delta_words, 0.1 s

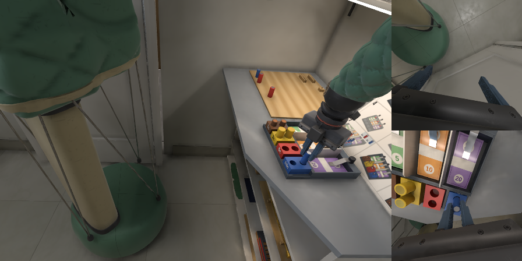R 369 445 435, 0 100 0, 55 1 -83, 17. L -625 650 908, 0 100 0, -77 0 63, 110. Base. Camera 1306, 5 65 75, 100 -7 0

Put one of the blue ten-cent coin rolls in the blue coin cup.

R down 11 tipaway 0 close 17 L right 0 B500500500
